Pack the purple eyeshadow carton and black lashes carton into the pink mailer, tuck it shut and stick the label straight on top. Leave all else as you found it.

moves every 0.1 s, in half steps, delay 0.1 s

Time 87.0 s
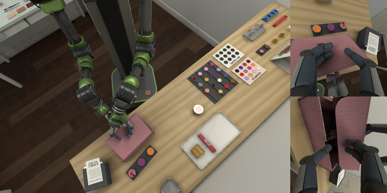C566 R441705299564548440535412468033t500474646i512525647m488523646e383684408 L451693281510579439413477456028t500523645i512478646m488477646e480678403

R492524510520500521500 L487524517489500490500
R490528511513500513500m500507502 L488524515
R492528510m500507502 L490522514
R492524510m500508502 L490524514
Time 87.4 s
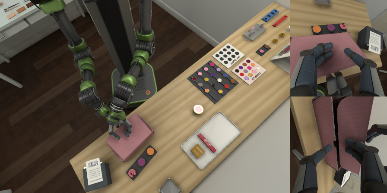C566 R439710301558561446545421459033t500474646i512525647m488523646e386683403 L449697284514574434412479457028t500523645i512478646m488478647e479680408

R494514509 L491528513
R490502511 L491532513
R486492516m500508502 L491536513
R479486523 L491538513m500500499
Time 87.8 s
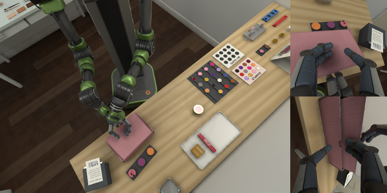C566 R437713303558562447545421458034t500474646i512525647m488525647e385683404 L448701285515574434412479457028t500523645i512478646m488478647e480680410

R471480532m500506501 L492536510
R456476516497506499500m500499499 L494534509
R436478481491516496500m500495499 L496532505
R422478443486526492500m500495499 L498526504
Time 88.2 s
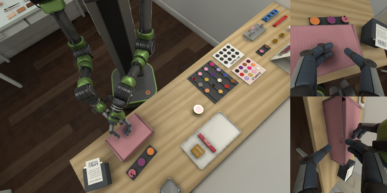C566 R432709306557561446544421458036t500474646i512525647m488530648e383684408 L446707286514574434412479457028t500523645i512478646m488479646e480681412

R414480419484532489500m500496499 Lm500499501
R415480409484534489500 L499498503
R417484406482536490500 L499478503
R426492400482538490500 L516464514502502499500
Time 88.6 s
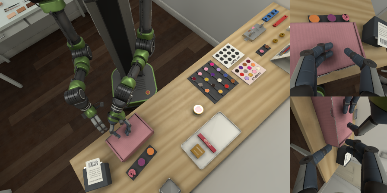C566 R418706292550552431532415459034t500474646i512525647m488525647e382683407 L446709287514574434412479457027t500523645i512478646m488479646e480681413

R435502397481538488500 L546458532503504493500
R450512394481536488500 L574466555506508487500
R465522399482534490500 L591472566507510484500
R477526411486528492500 L596474570508512483500
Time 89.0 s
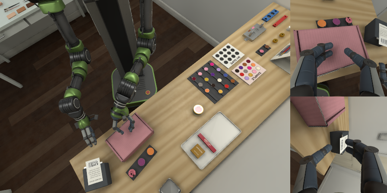C566 R407707274537542417518409463034t500474646i512525647m488525646e381682400 L454703292516575436410484459028t500523645i512478646m488478647e482682416

R487526426487524494500 L596474570508512483500
R492520446491518496500 L595474568508512483500
L593476569508512483500
L577480558508510486500
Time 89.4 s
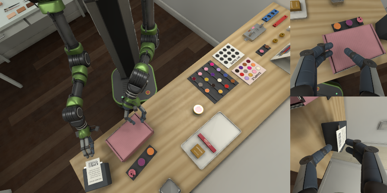C566 R404711262527535410510406467034t500474646i512525647m488525646e382680393 L469699304518576438406494465028t500523645i512478646m488478647e486684425

L548486539
hold
hold
hold
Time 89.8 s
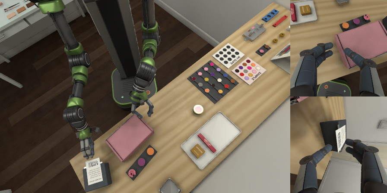C566 R404711261526534410510406467034t500474646i512525647m488525646e382680392 L477697310520577439405500469028t500523645i512478646m488478647e487684430

hold
R504506481t500505500i500496500m500496500 L501500502
R508514464501498497500i500495500m500495500
R511516453t500505500i500495500m500495500
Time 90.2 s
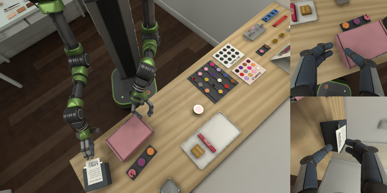C566 R404712260526534410510406467030t500476646i512523647m488523646e382680391 L478697310520577439405500469028t500523645i512478646m488478647e487684430

R511514460t500505500i500495500m500495500
R507508477t500505500i500495500m500495500
Rt500505500i500495500m500495500
Rt500505500i500495500m500495500
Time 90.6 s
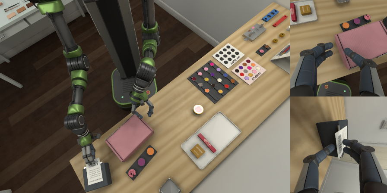C566 R406714253527534410509406467018t500483646i512517647m488517647e383677384 L478697309520577439405500469028t500523645i512478646m488478647e487684430

Rt500505500i500495500m500495500
Rt500505500i500495500m500495500
Rt500505500i500495500m500495500
Rt500505500i500495500m500495500
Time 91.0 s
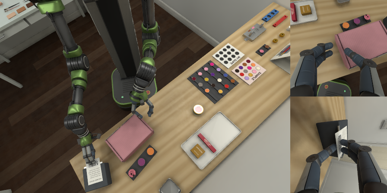C566 R406714253527534410509406467006t500489646i512511647m488512647e383677384 L478697310520577439405500469028t500523645i512478646m488478647e487684430

Rt500505500i500495500m500495500
Rt500504500i500495500m500495500
Rt500502499i500498499m500498499
Rt500506497i500496498m500496498
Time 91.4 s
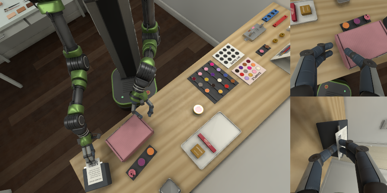C566 R406714254527534410509406467000t500492647i512508648m488508648e383677384 L478697310520577439405500469028t500523645i512478646m488478647e487684430

Rt500509495i500494496m500494496
Ri500493497
R499498503
R499496503i500493497
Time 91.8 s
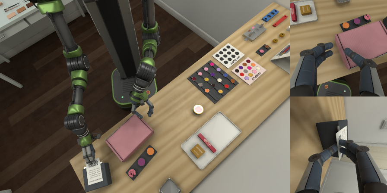C566 R406714253527534410509406467000t500493645i512508647m488508646e383677384 L478697310520577439405500469028t500523645i512478646m488478647e487684430

R499492503499502503500
R500488504
R500484504
R502466511t500506497m500494498
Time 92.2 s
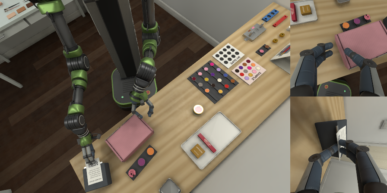C566 R406713253526534410510406467000t500494645i512508646m488508646e383677384 L478697309520577439405500469028t500523645i512478646m488478647e487684430

R503434520
R512416535
R528414544
R548434557
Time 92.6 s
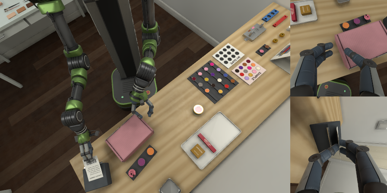C566 R407703257526534410510406467000t500494644i512508646m488508646e383678386 L478697310520577439405500469028t500523645i512478646m488478647e487684430

R566454565
R580470570500498500500
R584480574500494500500
R584486575499488498500
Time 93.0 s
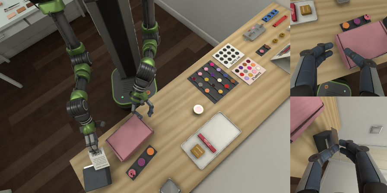C566 R418696267526535410510406467000t500494644i512508646m488508646e385680392 L478697310520577439405500469028t500523645i512478646m488478647e487684430

R581492572499480498500
R575498566500472500500
R567500562500466500500
R562504558500462500500
